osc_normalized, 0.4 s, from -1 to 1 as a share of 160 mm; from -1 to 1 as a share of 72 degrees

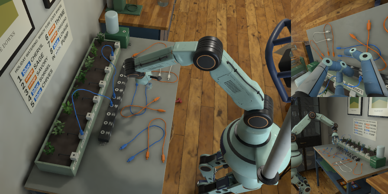R 489 -198 1012, -22 -52 -83, 58 61 -54, 31, tips 0 26 105, 19 11 147, -20 12 146. Base. Camera 342 780 2072, 11 -63 -77, -98 -17 1

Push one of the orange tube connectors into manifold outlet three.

[-0.100, 0.115, -0.176, 0.028, 0.061, -0.263, 0.56, 0.000, 0.001, 0.015, 0.000, 0.000, 0.000, 0.000, 0.000, 0.000, 0.000, 0.000, 0.000]
